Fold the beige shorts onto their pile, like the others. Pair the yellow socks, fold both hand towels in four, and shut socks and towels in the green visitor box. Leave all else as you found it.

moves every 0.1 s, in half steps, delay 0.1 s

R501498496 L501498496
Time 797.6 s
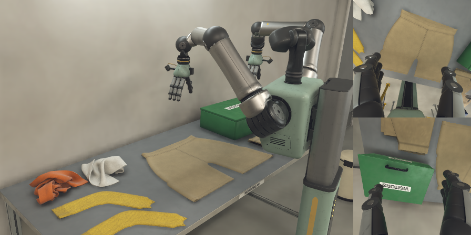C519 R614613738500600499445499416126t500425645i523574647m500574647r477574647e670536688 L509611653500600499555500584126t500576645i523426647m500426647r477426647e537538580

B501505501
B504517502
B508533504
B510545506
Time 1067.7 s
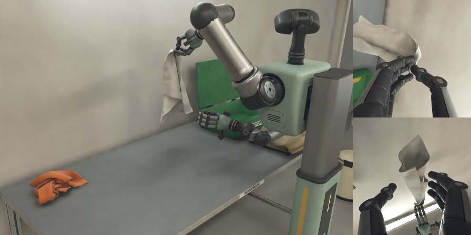C519 R536641667411483542457500410069t500456645i523543647m500543647r477543647e652664686 L503563675438558553442421519002t500505643i523497644m500486647r477497644e525515570

L504502501506480481500
L504504501506480481500r500501499
L501506501506478481500r500501500e516490518
L500508500505478480500e525484515
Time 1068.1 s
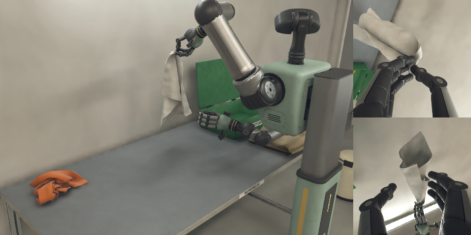C519 R536641667411482542457500410069t500456645i523543647m500543647r477543647e652664686 L504564675439564546430429505001t500505643i523497644m500486647r477498644e529513573

L503506500506478479500e516492515
L503506500508478480500
L500506500508478480500
L500506500506476479500e508498518
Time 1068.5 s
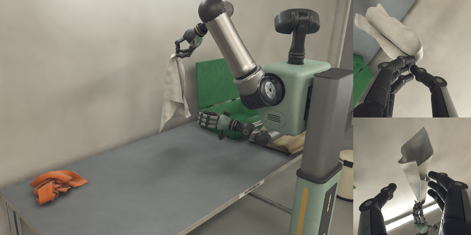C519 R536641667411482542457500410069t500456645i523543647m500543647r477543647e652664686 L504566676442571539420441489001t500505643i523497644m500486647r477498644e531512576

L501508501506476479500e516492515
L503506500506478479500i500501500m500513496e510496515
L503506500506478479500
L500506500506476479500
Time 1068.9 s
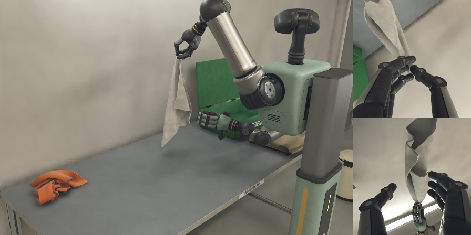C519 R536641667411482542457500410069t500456645i523543647m500543647r477543647e652664686 L504568676448578533415455472001t500505642i523498643m500486648r477498644e533511579

L499508499506476479500r500501500e500502514
L500506500508478480500e509496508
L503504500508480480500
L504504498506480481500
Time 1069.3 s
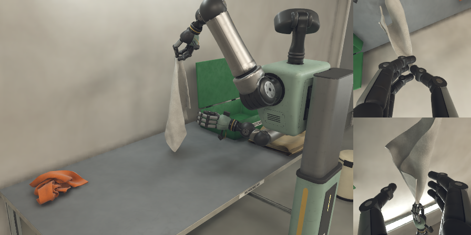C519 R536641667411483542457500410069t500456645i523543647m500543647r477543647e652664686 L503570676455584529416471455001t500505642i523499643m500486648r477499644e533512581

L499504499506480481500
L499506499506480481500
L500506500505482483500
L503502500504482484500
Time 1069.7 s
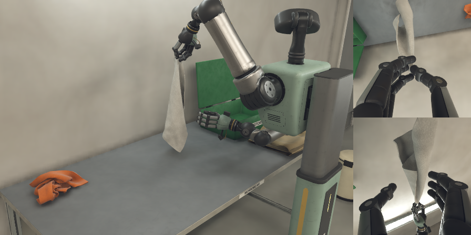C519 R536641667411483542457500410069t500456645i523543647m500543647r477543647e652664686 L503571676463589527420485442001t500504642i523499643m500486648r477499644e531514583

L503502500505484486500e503500506
L501502499505484486500e508494500
L503500497504486487500
L501498499505488489500t500491496
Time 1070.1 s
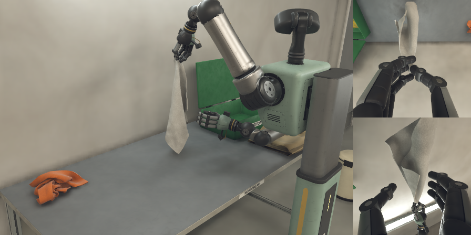C519 R536641667411482542457500410069t500456645i523543647m500543647r477543647e652663686 L503572676470592526427495432000t500504642i523499643m500486648r477499644e531513584

L500500497504490490500
L500500497503494494500
R501498499 Li500501500m500514495
hold
